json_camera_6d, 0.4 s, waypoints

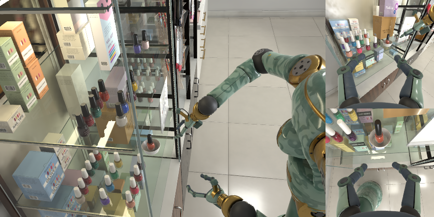R 55 89 1140, -58 58 57, 17 -61 78, 41, tips 0 -26 96, 0 25 97. L 101 221 909, -63 -32 71, 76 -45 48, 48, tips 0 30 97, 0 -29 97. Camera 1855, -7 -78 -62
{"right": {"position": [0.055, 0.089, 1.140], "rotation": [-0.796, -0.548, -0.257, 0.166, -0.605, 0.779], "gripper": 0.041, "thumb": [0.000, -0.026, 0.096], "index": [0.000, 0.025, 0.097]}, "left": {"position": [0.101, 0.221, 0.909], "rotation": [-0.162, -0.835, -0.526, 0.758, -0.446, 0.475], "gripper": 0.048, "thumb": [0.000, 0.030, 0.097], "index": [0.000, -0.029, 0.097]}}

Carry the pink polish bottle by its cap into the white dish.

{"right": {"position": [0.114, 0.078, 1.116], "rotation": [-0.796, -0.548, -0.256, 0.165, -0.604, 0.779], "gripper": 0.041, "thumb": [0.000, -0.026, 0.096], "index": [0.000, 0.026, 0.097]}, "left": {"position": [0.101, 0.221, 0.909], "rotation": [-0.163, -0.835, -0.525, 0.758, -0.447, 0.475], "gripper": 0.049, "thumb": [0.000, 0.030, 0.097], "index": [0.000, -0.029, 0.097]}}
